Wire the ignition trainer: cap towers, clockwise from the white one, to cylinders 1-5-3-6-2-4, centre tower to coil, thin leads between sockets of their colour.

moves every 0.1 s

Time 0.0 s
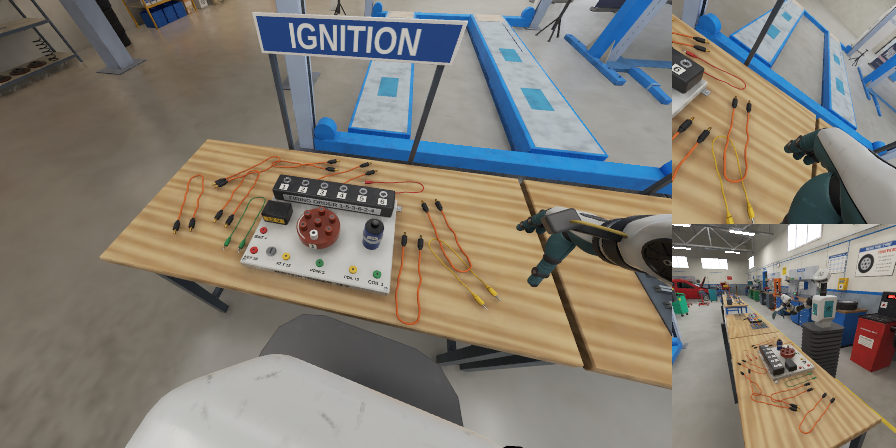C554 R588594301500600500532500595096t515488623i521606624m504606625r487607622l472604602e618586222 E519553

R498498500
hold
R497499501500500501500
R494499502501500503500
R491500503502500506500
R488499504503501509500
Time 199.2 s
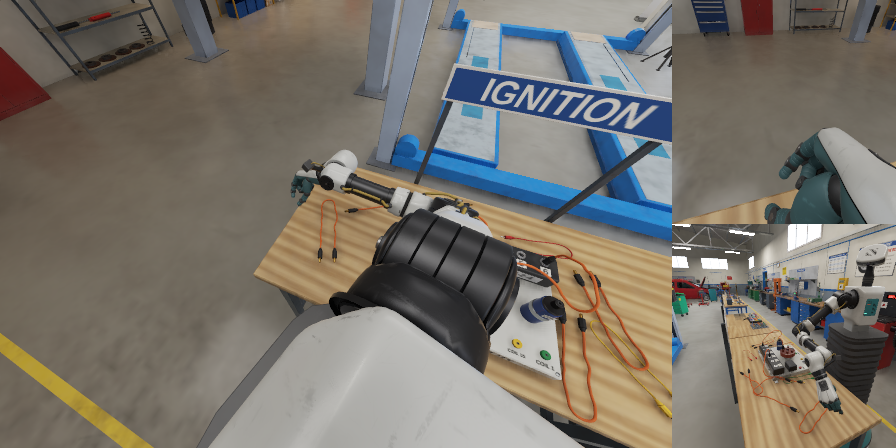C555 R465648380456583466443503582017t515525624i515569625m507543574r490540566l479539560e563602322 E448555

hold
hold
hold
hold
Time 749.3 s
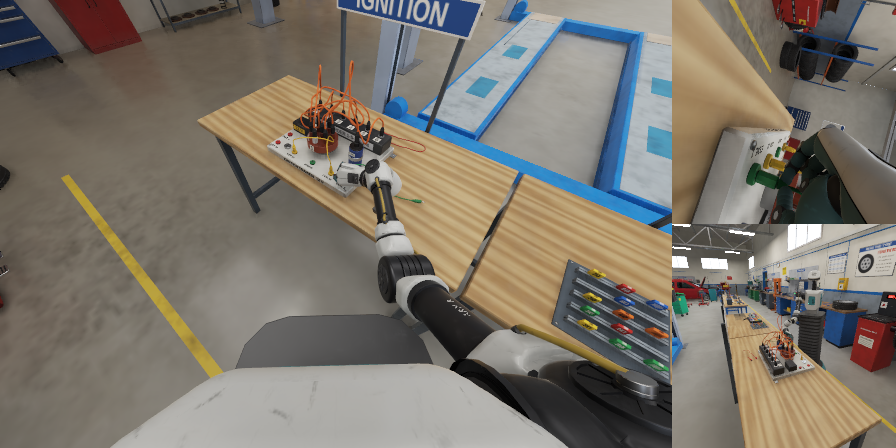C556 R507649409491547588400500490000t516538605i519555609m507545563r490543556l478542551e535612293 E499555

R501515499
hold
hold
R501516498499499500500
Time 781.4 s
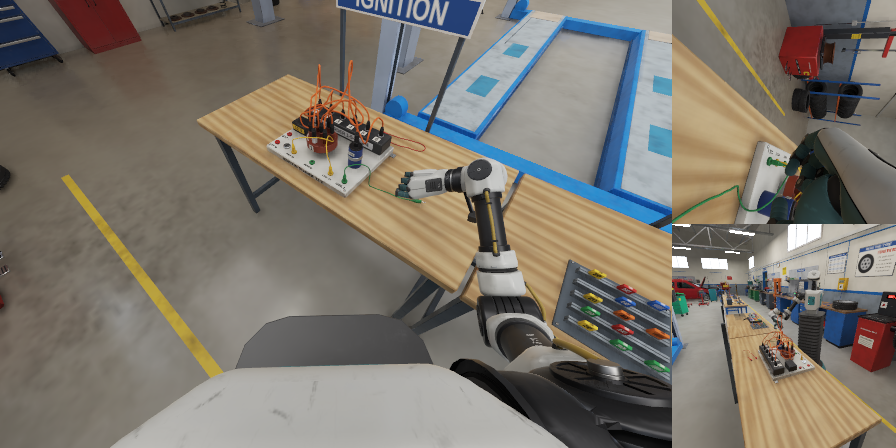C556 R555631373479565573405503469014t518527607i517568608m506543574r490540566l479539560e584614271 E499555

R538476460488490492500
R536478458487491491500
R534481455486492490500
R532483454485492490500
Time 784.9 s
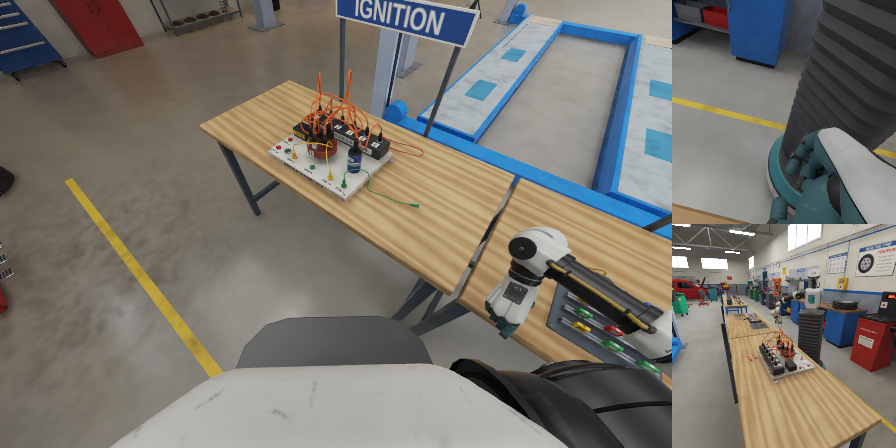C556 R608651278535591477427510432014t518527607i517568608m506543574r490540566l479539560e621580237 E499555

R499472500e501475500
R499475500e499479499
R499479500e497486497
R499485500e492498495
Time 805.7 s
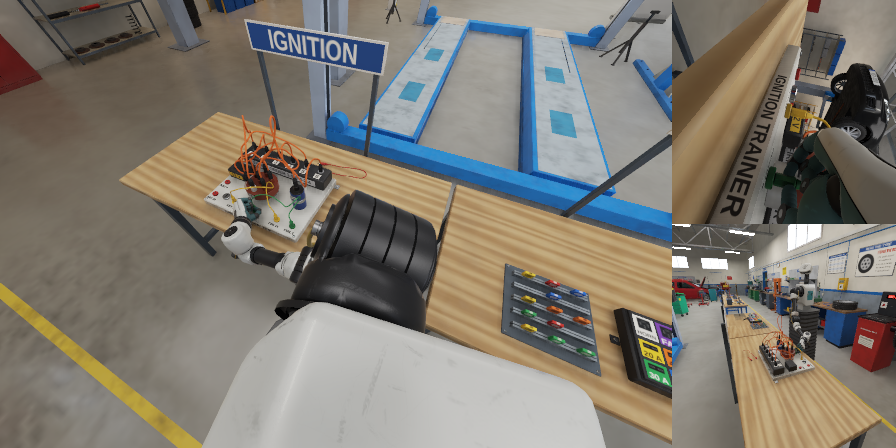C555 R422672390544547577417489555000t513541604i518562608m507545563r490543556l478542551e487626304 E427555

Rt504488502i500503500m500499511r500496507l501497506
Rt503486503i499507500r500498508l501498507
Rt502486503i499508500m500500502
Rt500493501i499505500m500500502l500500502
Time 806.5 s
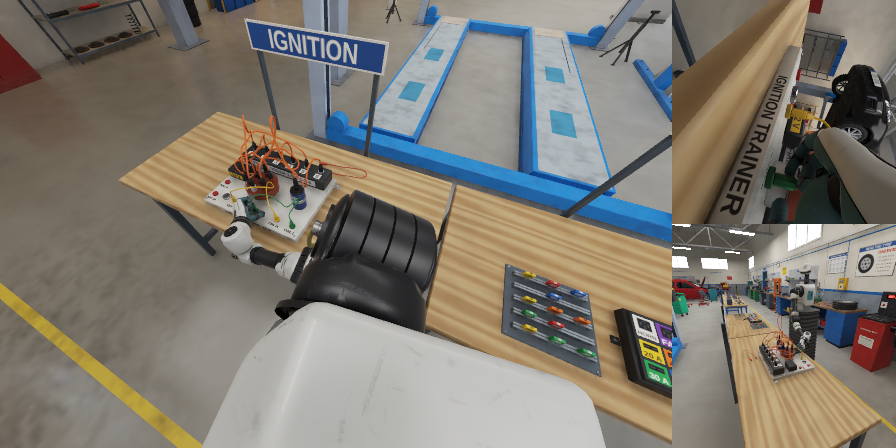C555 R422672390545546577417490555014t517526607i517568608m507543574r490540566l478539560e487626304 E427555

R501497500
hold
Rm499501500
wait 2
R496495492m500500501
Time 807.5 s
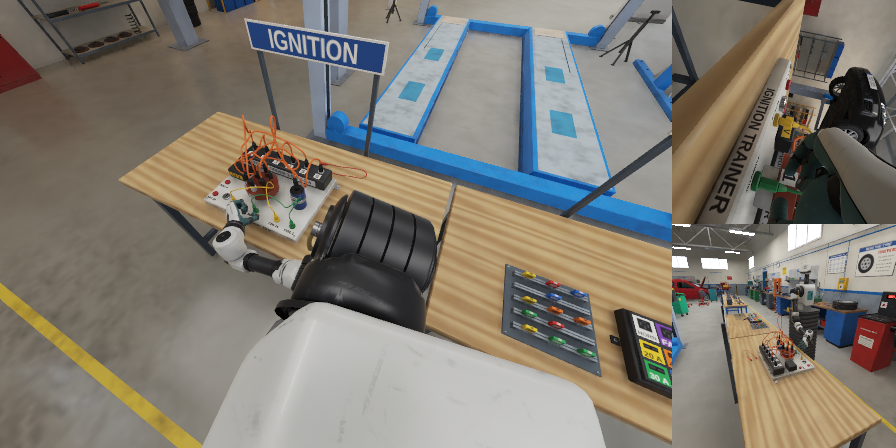C555 R420668383544546577416489554014t517527607i517567608m506544574r490540566l478539560e489628298 E427555

R523463469508494504500
R535461473508493504500
R541463478508493504500
R546468482507494502500
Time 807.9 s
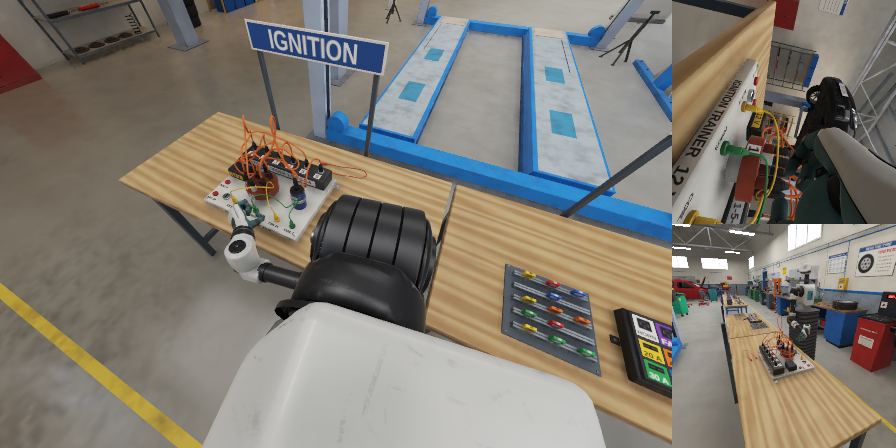C555 R432651370533539586412478543014t517527607i517567608m506544574r490540566l478539560e511632292 E427555

R550474485506495499500
R554482490505497496500
R556490494503498494500
R556497498501499491500
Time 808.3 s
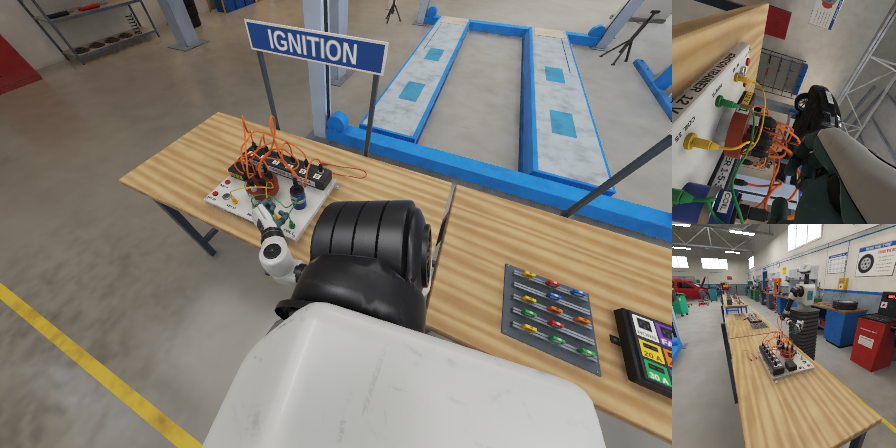C555 R454643366529533590409479536014t517527607i517567608m506544574r490540566l478539560e538626294 E427555

R556503501500500489500
R555507505500502488500
R554509508500503487500
R553510512500504485500
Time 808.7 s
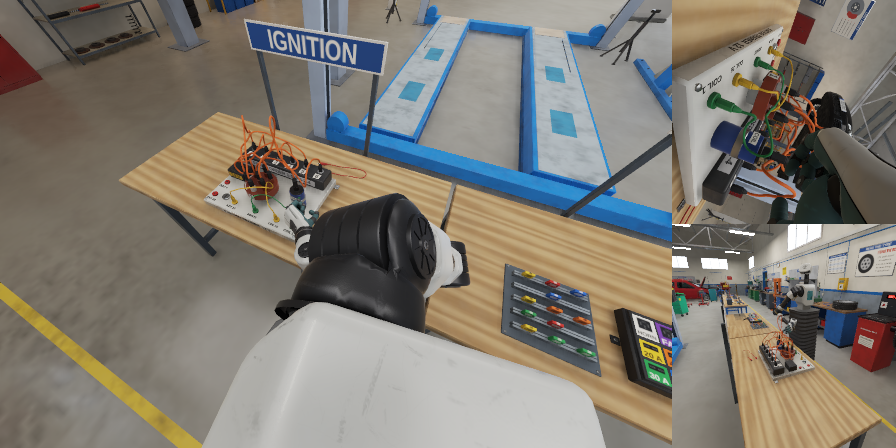C555 R478645368535528590407495537014t517527607i517567608m506544574r490540566l478539560e559610304 E427555

R551510514500505485500
R547507515501505486500
R541504515502505488500
R531501513502504490500
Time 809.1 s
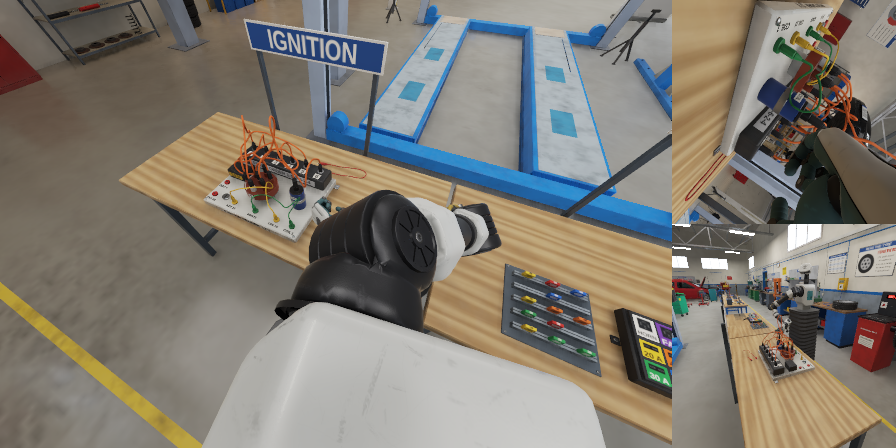C555 R499649375545519587411513543014t517527607i517567608m506544574r490540566l478539560e567595314 E427555

R523500509501503492500
R512499505
hold
hold
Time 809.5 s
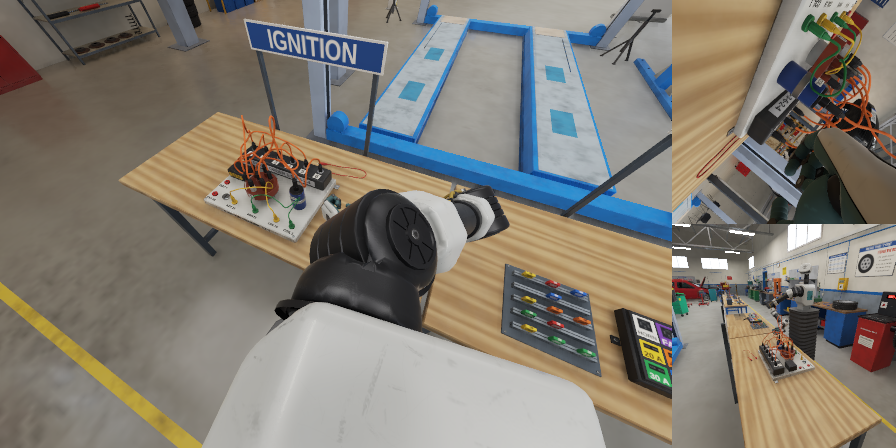C555 R506649378548515586413518546014t517527607i517567608m506544574r490540566l478539560e567590318 E427555

hold
hold
hold
R498500499
R498500498
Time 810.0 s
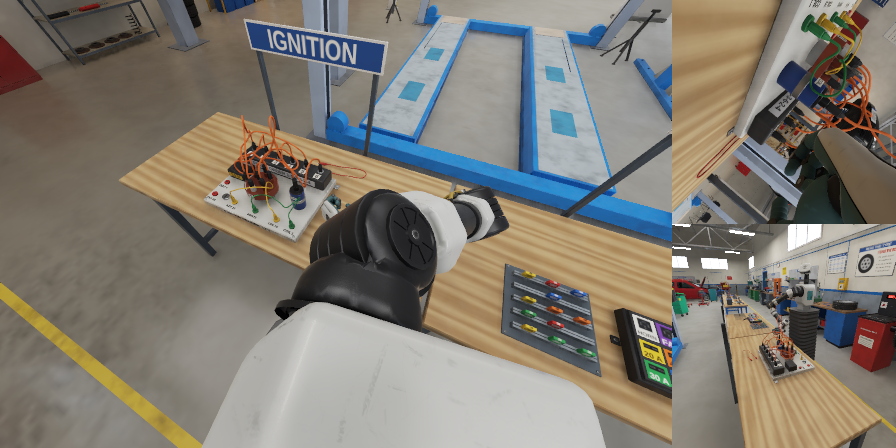C555 R506649378548515586413518546014t517527607i517567608m506544574r490540566l478539560e567590318 E427555

hold
hold
hold
B502499498
B508498493
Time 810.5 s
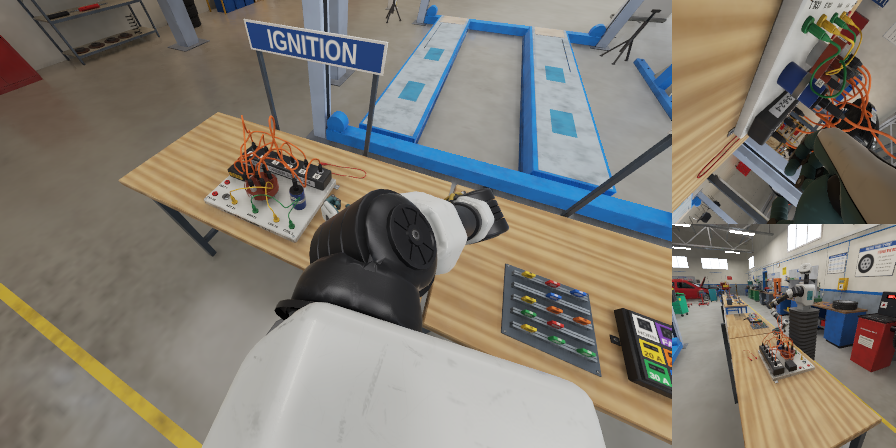C555 R506649377548515586413518546014t517527607i517567608m506544574r490540566l478539560e567591318 E427555

B517496485
R496499501500501499500 B526493478
B534490471
B541488465
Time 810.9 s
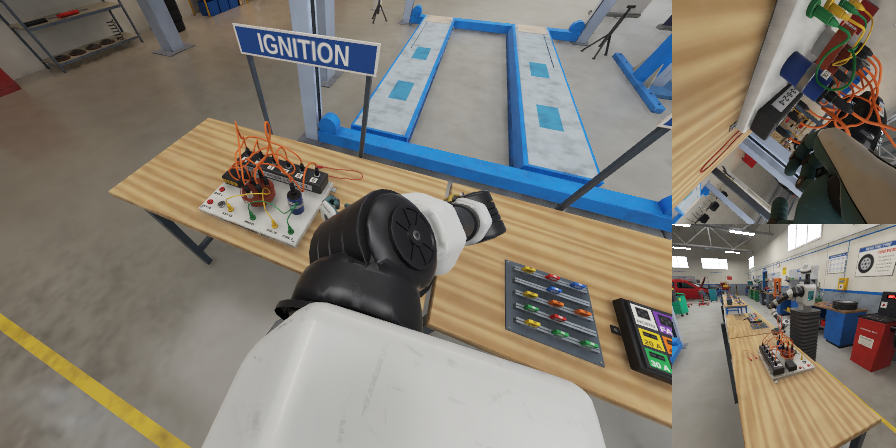C555 R505649378549515586413519546014t517527607i517567608m506544574r490540566l478539560e565592319 E427555

B546486459
B549484456
B551484454
B553484453
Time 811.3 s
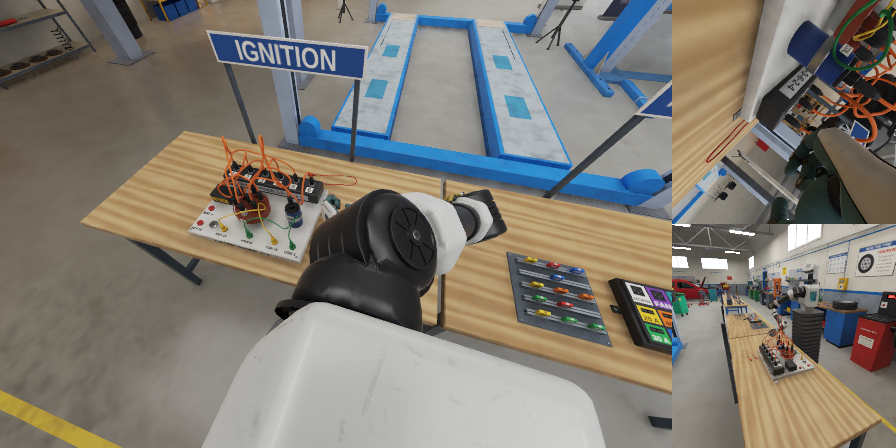C555 R506649378549515586413519546014t517527607i517567608m506544574r490540566l478539560e567591318 E427555

B551484455
B549484457
B546486459
R500499499 B540488464
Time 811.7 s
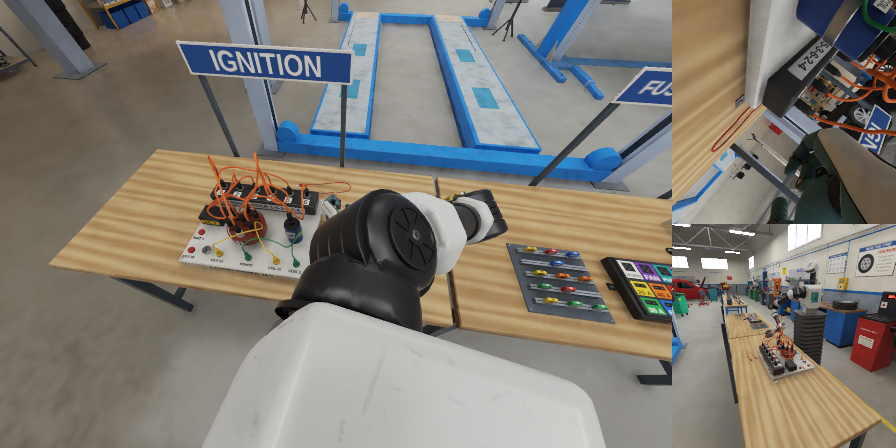C555 R506649377549515586413519546014t517527607i517567608m506544574r490540566l478539560e568591317 E427555

B534490470
B526492477
B518495485
B508498493
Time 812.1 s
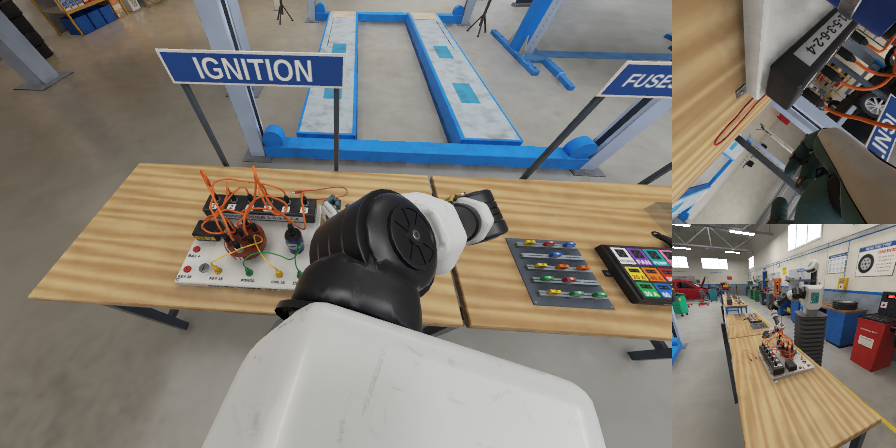C555 R507649377549515586414519546014t517527607i517567608m506544574r490540566l478539560e568591317 E427555

hold
hold
hold
hold
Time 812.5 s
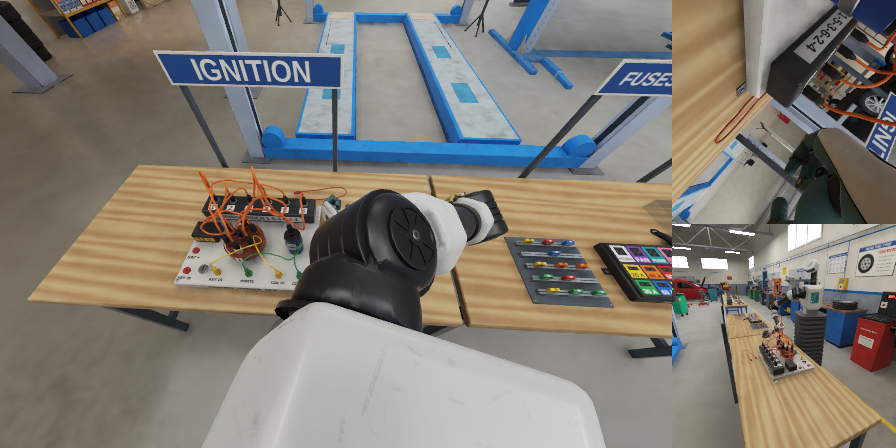C555 R506649377549515586413519547014t517527607i517567608m506544574r490540566l478539560e567591318 E427555

hold
hold
hold
hold
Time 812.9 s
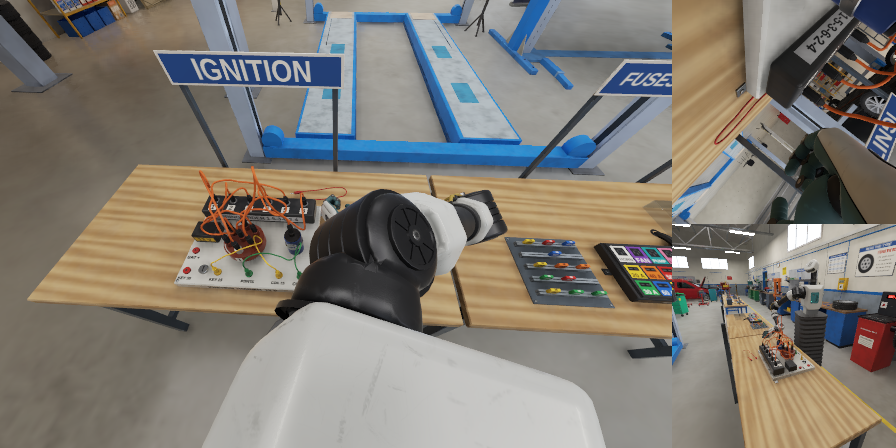C555 R506649377549515586413519546014t517527607i517567608m506544574r490540566l478539560e568591317 E427555

R498503510499499498500
R497508523497499497500
R495511536495499495500
R494512545493500495500
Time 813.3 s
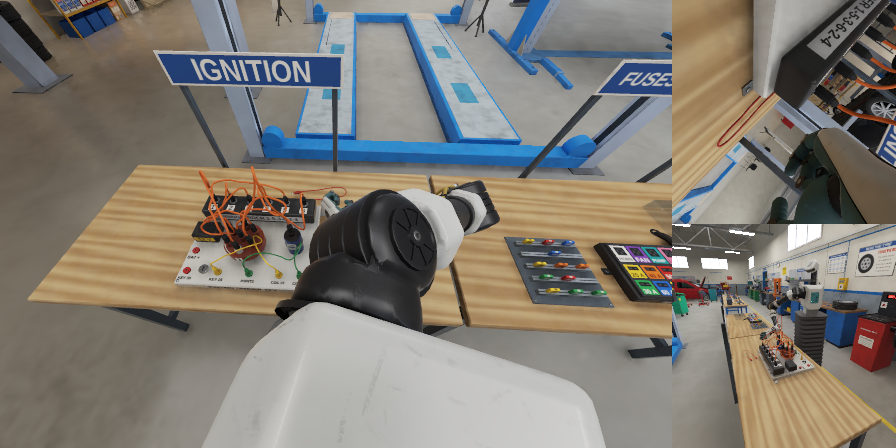C555 R505652386549516586414524545014t517527607i517567608m506544574r490540566l478539560e564589324 E427555

R494511552491501495500
R494509556490502496500
R492505558487503499500
R490502558485505503500
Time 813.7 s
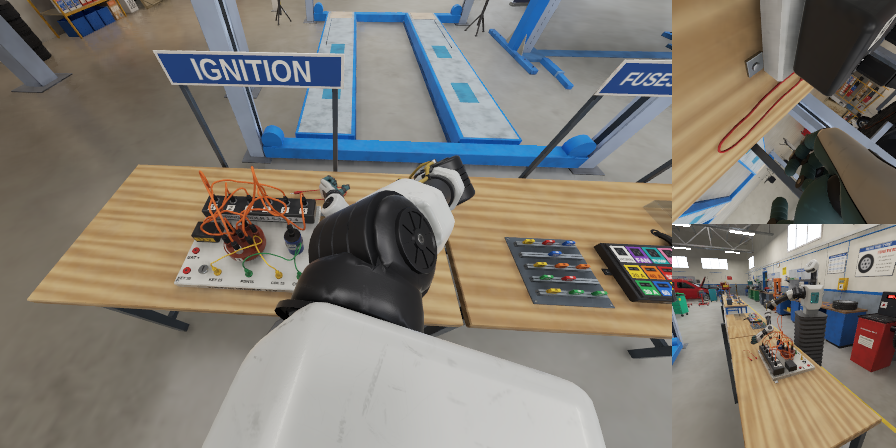C555 R503657407552523582417534543014t517527607i517567608m506544574r490540566l478539560e554584337 E427555

R486500555482506509500
R483500549480507515500
R480499536480507520500
R479500523482507523500
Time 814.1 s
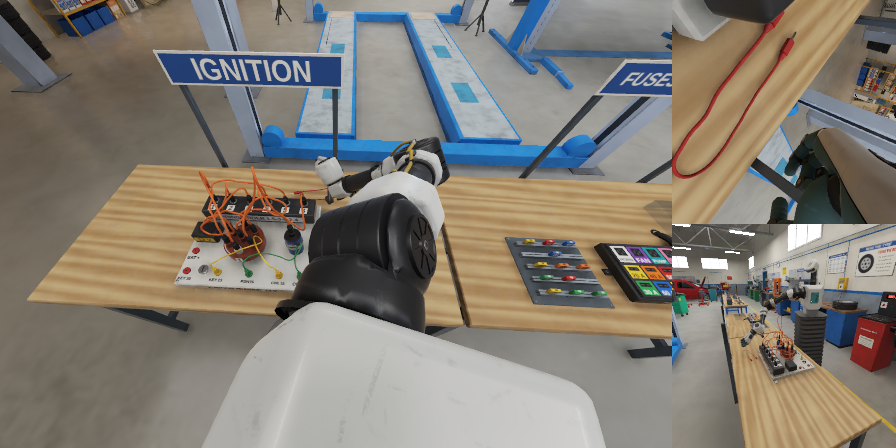C555 R498659428553552567415533542014t517527607i517567608m506544574r490540566l478539560e543580345 E427555

R479501513483507525500
R479501507485508525500
R480501503487510525500
R482502500487511525500
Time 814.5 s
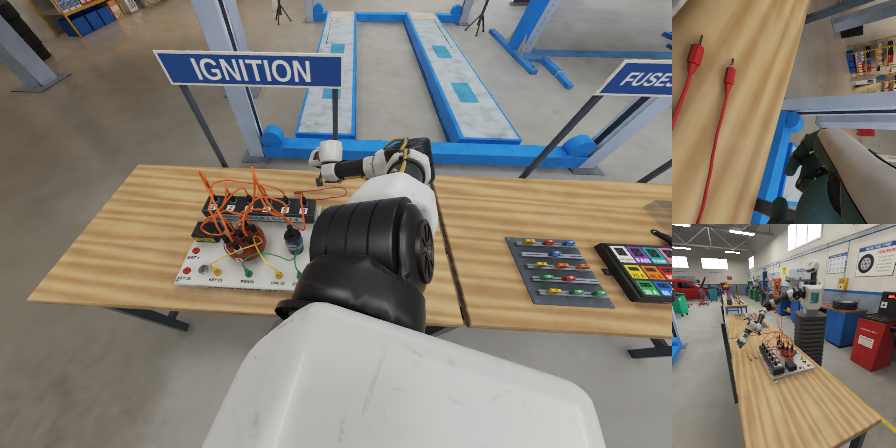C555 R487662434532585543413509548014t517527607i517567608m506544574r490540566l478539560e538582346 E427555

R484503498486512524500
R485503496486514523500
R486503494486515522500
R486504492486515521500
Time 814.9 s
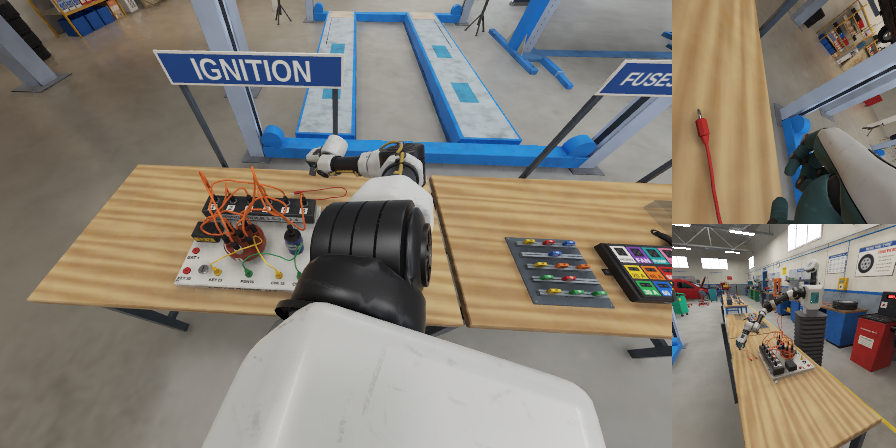C555 R480664433509597522422493562014t517527607i517567608m506544574r490540566l478539560e535585347 E427555

R485504490485516520500
R485505489484516520500
R484507487483516519500
R482508486482515518500
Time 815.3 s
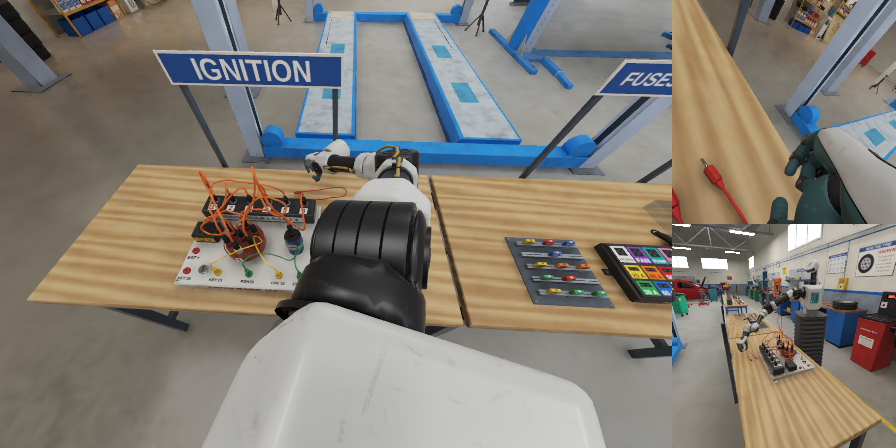C555 R472668428479598498444490582014t517527607i517567608m506544574r490540566l478539560e532588346 E427555

R480509485483513516500
R479510485486511513500
R482510486490507509500
R486508490494503505500
